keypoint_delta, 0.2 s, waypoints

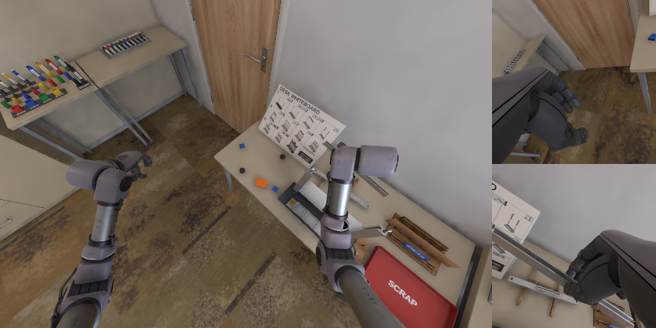R 393 531 266, 5 100 4, 80 -7 60, 5, tips 15 37 124, 21 57 126, 5 57 125, -12 43 55, -28 40 51. L -401 599 278, -1 100 0, 0 0 -100, 33, tips 15 -22 124, 23 -71 126, 5 -71 126, -11 -40 66, -27 -38 59. Base. Head 0 63. Camera 885, 0 89 45, 100 0 0

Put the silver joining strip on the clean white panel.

R500500500504499504496500497t504526489i499484493m500488494r500500500l500500500 L500500500500500496500499505t500501500i500501500m500500500r500500500l500500500 B510533445
